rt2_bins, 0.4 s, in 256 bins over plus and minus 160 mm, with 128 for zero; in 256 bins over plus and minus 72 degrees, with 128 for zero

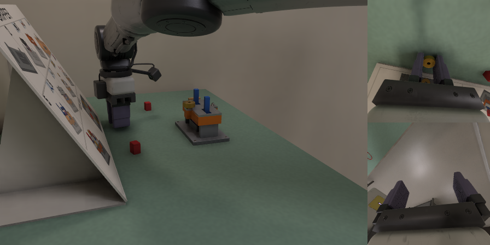R 446 68 321, -4 14 -99, 88 -46 -10, 94. L 600 560 18, 0 0 -100, -99 -14 0, 23. Base. Camera -124 658 264, 89 -31 -33, -33 -94 1

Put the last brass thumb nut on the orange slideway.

0 128 128 128 128 128 128 0 124 120 164 130 122 147 255 128 128 128
